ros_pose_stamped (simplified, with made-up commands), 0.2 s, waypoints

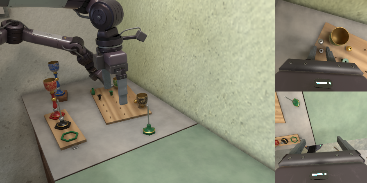R 527 -262 1111, 0 0 -100, 0 -100 0, 110. L 703 392 860, 50 13 -86, 26 -97 0, 32. Base. Camera 320 -886 1406, 37 83 -42, 90 -43 -6
right_pose: {position: {x: 0.5270, y: -0.2625, z: 1.1113}, orientation: {x: 1.000, y: 0.000, z: -0.001, w: 0.001}}
right_gripper: {position: 0.1100}
left_pose: {position: {x: 0.7025, y: 0.3924, z: 0.8597}, orientation: {x: -0.956, y: -0.127, z: -0.263, w: 0.033}}
left_gripper: {position: 0.0317}
base: {forward: 0.0000, left: 0.0000, turn_left: 0.000}

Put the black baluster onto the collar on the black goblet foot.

right_pose: {position: {x: 0.5267, y: -0.2625, z: 1.1114}, orientation: {x: 1.000, y: 0.000, z: -0.001, w: 0.000}}
left_pose: {position: {x: 0.7020, y: 0.3917, z: 0.8524}, orientation: {x: -0.956, y: -0.126, z: -0.264, w: 0.032}}
base: {forward: 0.0000, left: -0.0001, turn_left: 0.000}
